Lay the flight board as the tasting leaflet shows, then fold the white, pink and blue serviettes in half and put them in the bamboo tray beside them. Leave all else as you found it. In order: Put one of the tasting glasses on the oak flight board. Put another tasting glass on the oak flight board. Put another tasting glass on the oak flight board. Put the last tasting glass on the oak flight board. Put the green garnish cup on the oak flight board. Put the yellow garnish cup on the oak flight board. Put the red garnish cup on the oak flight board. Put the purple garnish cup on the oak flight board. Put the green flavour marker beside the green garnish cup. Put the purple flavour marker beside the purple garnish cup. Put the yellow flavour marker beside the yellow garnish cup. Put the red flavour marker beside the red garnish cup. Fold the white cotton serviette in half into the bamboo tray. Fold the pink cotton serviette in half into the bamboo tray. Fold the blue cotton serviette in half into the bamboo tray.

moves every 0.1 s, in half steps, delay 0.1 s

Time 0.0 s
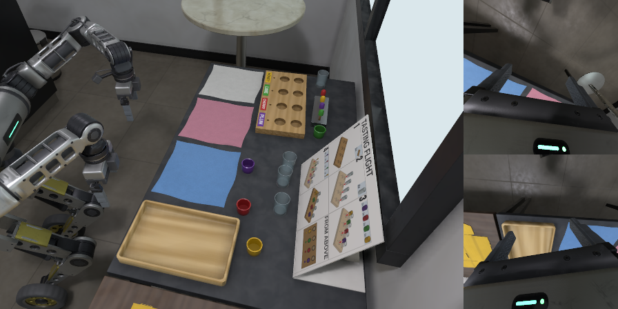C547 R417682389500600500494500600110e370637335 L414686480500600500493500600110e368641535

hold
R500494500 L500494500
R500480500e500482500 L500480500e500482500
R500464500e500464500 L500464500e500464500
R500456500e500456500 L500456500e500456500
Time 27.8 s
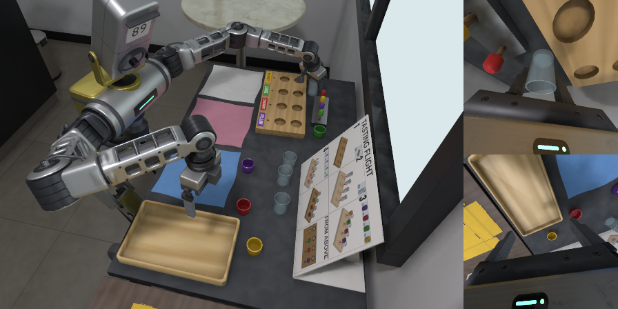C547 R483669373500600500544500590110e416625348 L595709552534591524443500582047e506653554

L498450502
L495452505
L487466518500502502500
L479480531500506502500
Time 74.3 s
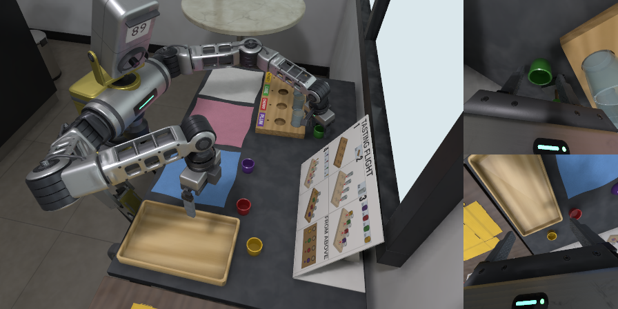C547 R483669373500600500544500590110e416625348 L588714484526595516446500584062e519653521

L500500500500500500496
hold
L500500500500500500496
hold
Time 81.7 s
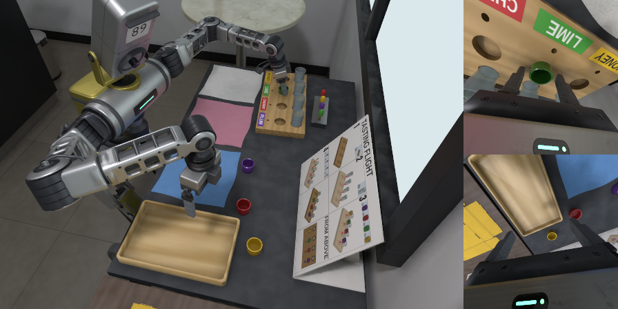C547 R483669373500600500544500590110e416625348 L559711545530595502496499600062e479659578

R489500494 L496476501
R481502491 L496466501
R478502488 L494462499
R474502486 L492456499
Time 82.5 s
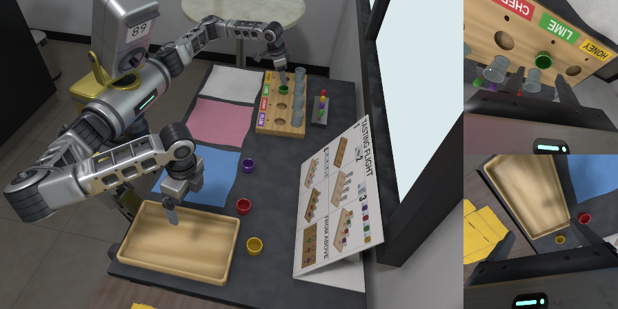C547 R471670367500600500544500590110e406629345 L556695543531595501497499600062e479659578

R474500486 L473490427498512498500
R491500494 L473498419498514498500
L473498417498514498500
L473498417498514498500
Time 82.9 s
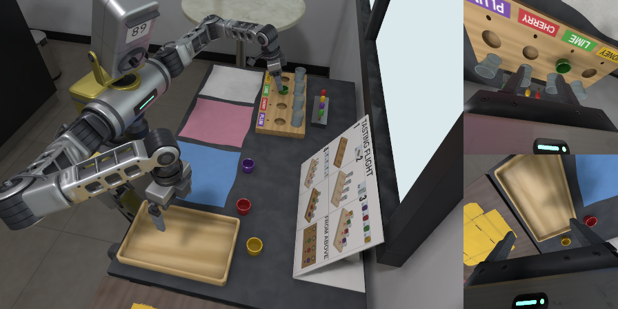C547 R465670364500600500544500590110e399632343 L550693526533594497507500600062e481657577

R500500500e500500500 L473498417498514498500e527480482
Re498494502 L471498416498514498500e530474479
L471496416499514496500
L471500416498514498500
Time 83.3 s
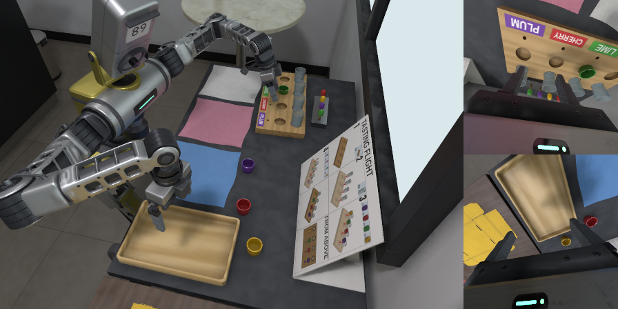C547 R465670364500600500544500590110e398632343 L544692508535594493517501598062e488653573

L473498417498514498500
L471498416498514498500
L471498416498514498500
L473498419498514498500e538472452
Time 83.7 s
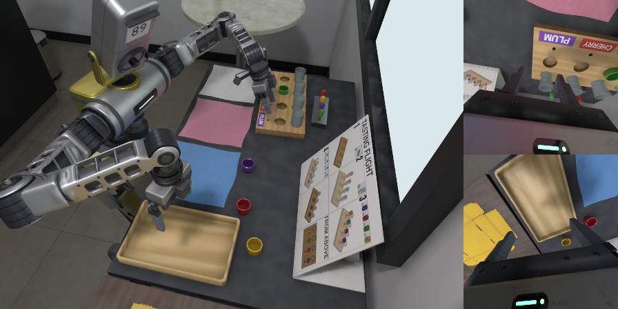C547 R465670364500600500544500590110e398631343 L538692489536593489528501596062e496648565

L471496416499514496500e537468447
L471496416499514496500e536470441
L471498416498514498500e535474437
L473498417498514498500e533478434
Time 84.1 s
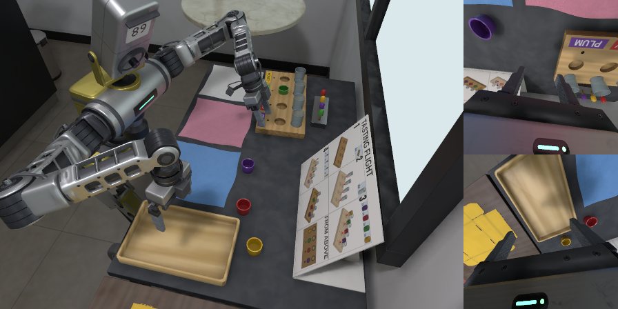C547 R465670364500600500544500590110e398631343 L532691470537592485538500593062e505641552

R498500498 L473496417498514498500e529478432
R491502494 L471498416496514497500e524480429
R481502491 L471498416496516497500
R474502488 L473498417499516496500
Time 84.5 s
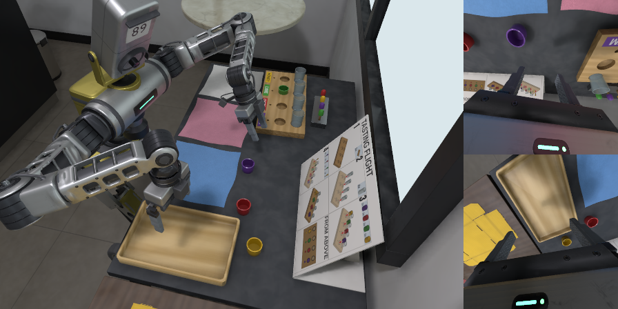C547 R463670363500600500544500590110e396633342 L524690449537591479549501587062e513636532

R468502485 L477498415499514496500
R466502482 L480500414496514497500
R468502483 L482500414496516497500e504492426
R474502486 L484502414496518497500e500494427
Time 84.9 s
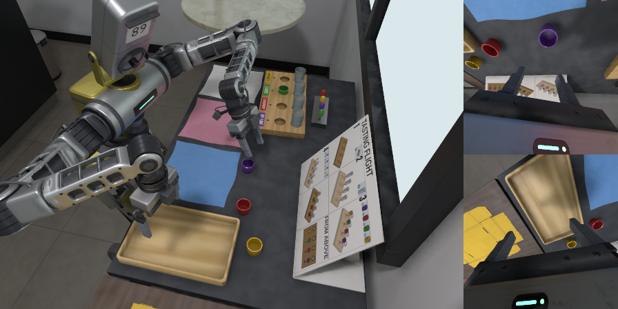C547 R457671360500600500544500590110e391636341 L520690432536590474557501582062e515635519

R479502491 L486502413496518497500e499502429
R488500496 L486502413496516497500e497506431
L486502413496516497500e491506428
L486502413496518497500
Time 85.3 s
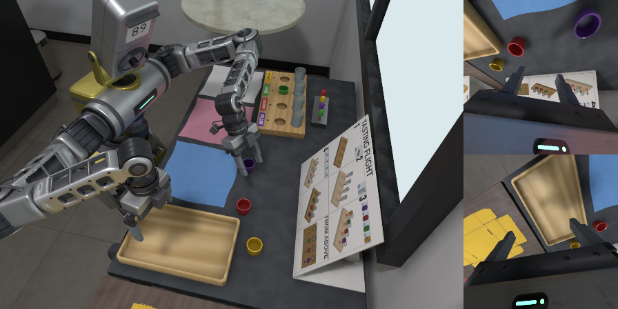C547 R453671358500600500544500590110e387638341 L517691413534588468567501574062e515634503

L488502413497518495500
L488502413497516495500
L486504413496516497500
R498502498 L486502413494518497500e474512433
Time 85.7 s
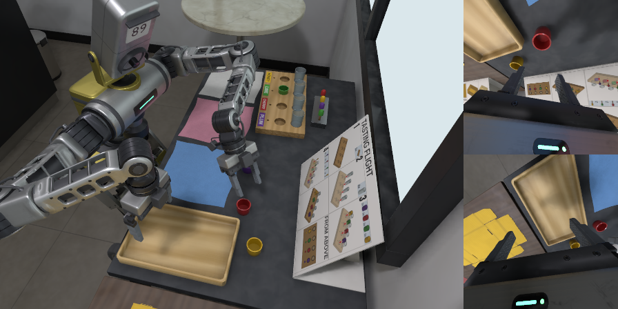C547 R454671358500600500544500590110e387638341 L514692391531587461578500563062e510638483

R489502492 L488504415496516497500
R461502479 L493516420496514497500
R438504468 L500532427496512497500
R436504467 L509542445
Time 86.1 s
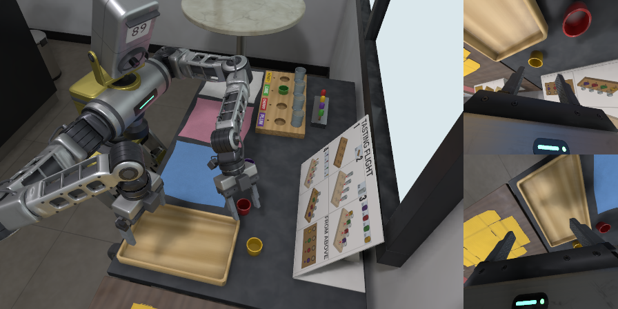C547 R446672354500600500544500590110e380644341 L512695373528585456584500554062e504644469

R446502473 L514546464
R460502481 L515538480
R476502488e479508507 L510526487
R489500494 L505512495
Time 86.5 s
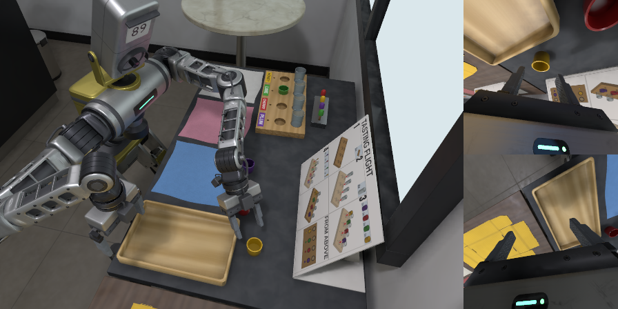C547 R437672349500600500544500590110e372649342 L515703367528585455584500553062e501651463

R496500497
L502500500
hold
hold
L503508494
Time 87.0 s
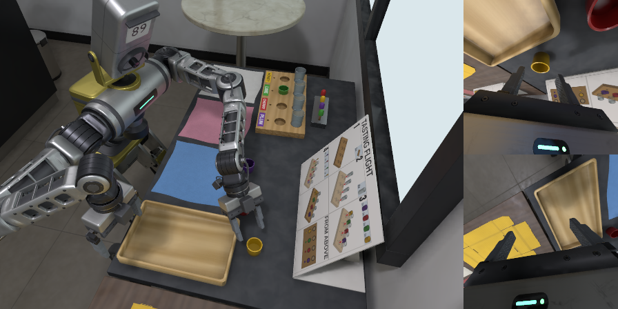C547 R436672349500600500544500590110e372649342 L515704367528585455584500554062e501651463

L506516491
L506522487
L508524485
L508526485
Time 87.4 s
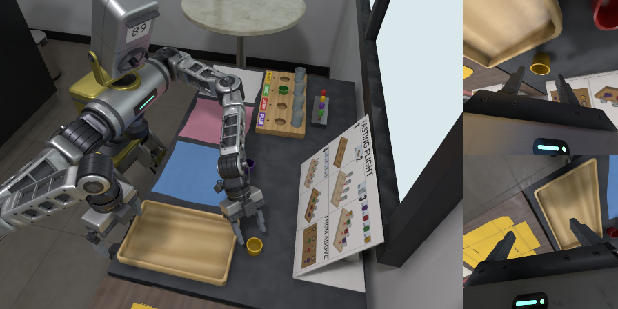C547 R436672349500600500544500590110e372649342 L516707365528585455584500554062e499653461

L508526487
L508522487
L506520489
L503512494
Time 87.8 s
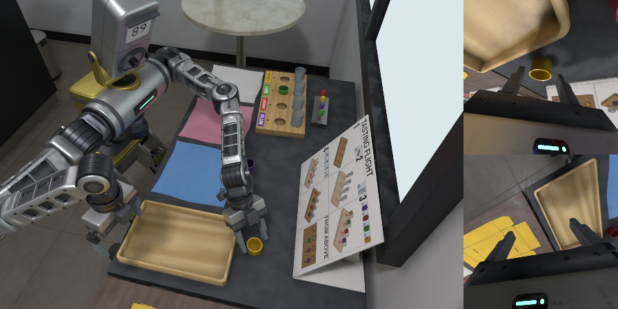C547 R436672349500600500544500590110e372649342 L518713362528585455585500553062e495659457

hold
hold
L500498500500500500496
hold
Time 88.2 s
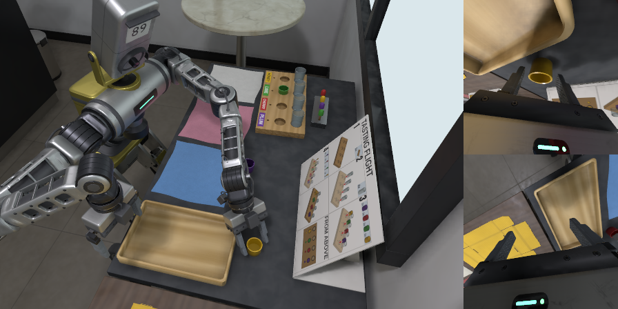C547 R436672349500600500544500590110e372649342 L518714361528585455584500554062e495659457

L500500500500500500496
hold
L500500500500500500496
hold
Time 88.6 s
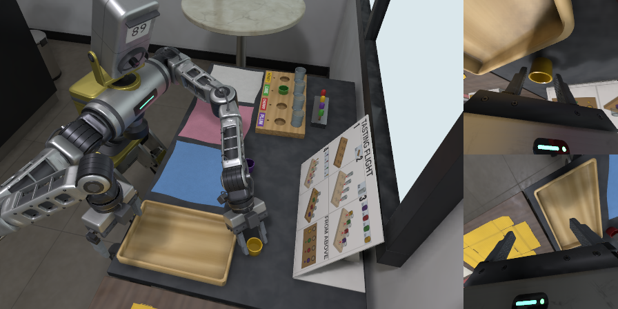C547 R436672349500600500544500590110e372649342 L518714361528585455584500553050e495659457

L500500500500500500496
hold
L500500500500500500496
hold
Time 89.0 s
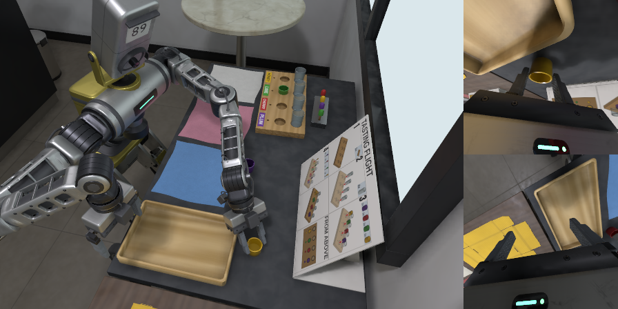C547 R436672349500600500544500590110e372649342 L518714361528585455584500553044e495659457

L500500500500500500496
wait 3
L500490500
L500478500
L500468500e500478500
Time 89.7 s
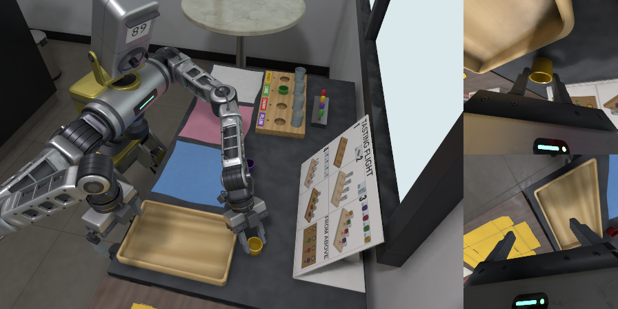C547 R436672349500600500544500590110e372649342 L518712361528585455584500553043e495659457

L500460500e500472502
L500448500
L502436502
L504430515500498500500
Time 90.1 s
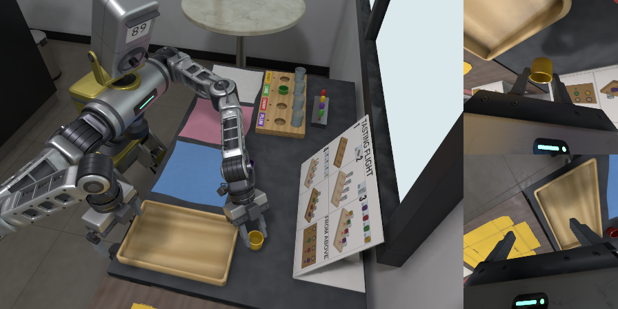C547 R436672349500600500544500590110e372649342 L518702361528585455585500553043e495653457

L505434531500496500500
L509460556500492500500e540458553
L512486577500488500500
L514498587500486502500
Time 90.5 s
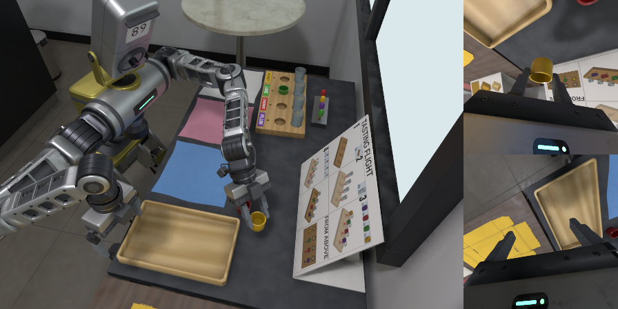C547 R436672349500600500544500590110e372649342 L520691370531584456582500557043e500645465

L514500587500486502500
L514500587502486500500
L514500589502486500500e527478571
L514502589502486500500
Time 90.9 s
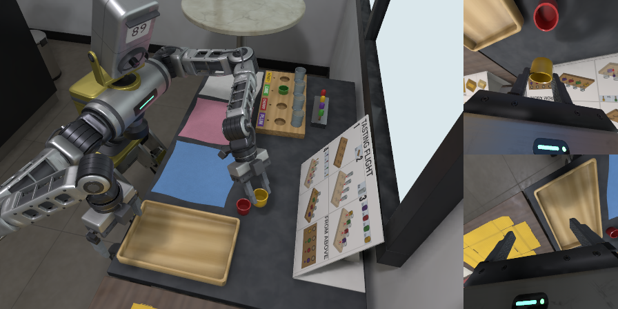C547 R436672349500600500544500590110e372649342 L523691390535585460575500566043e510640482

L514500587500486500500
L514500587500486500500
L514500587502486500500e510488573
L514500587502486500500e506488574
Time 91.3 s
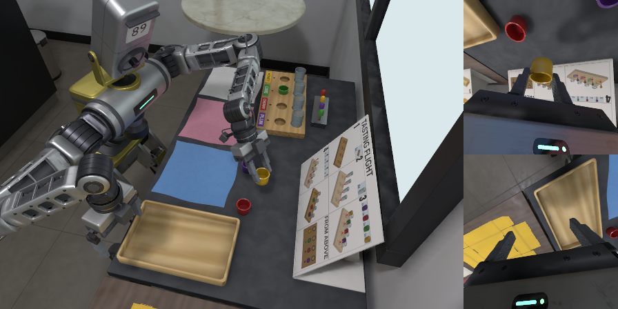C547 R436672349500600500544500590110e372649342 L526690412540585464567500574043e515636503

L512500587500486500500e504496576
L512500587500486500500e500498577
L514500587502486502500
L514498587502486502500
